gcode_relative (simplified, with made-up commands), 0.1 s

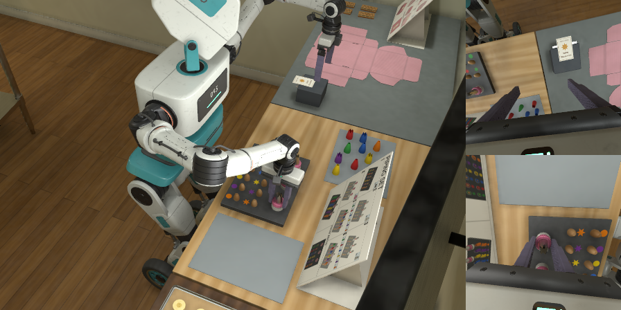R 443 -97 52, 0 0 -100, -100 5 0, 40. L 390 459 233, 0 0 -100, 0 100 0, 128. Base. Camera 698 -1017 1223, -30 64 -71, 90 44 2

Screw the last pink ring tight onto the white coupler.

T1 G91 G1 X0.0 Y0.0 Z0.0 A0.0 B0.0 C0.0 S54.6
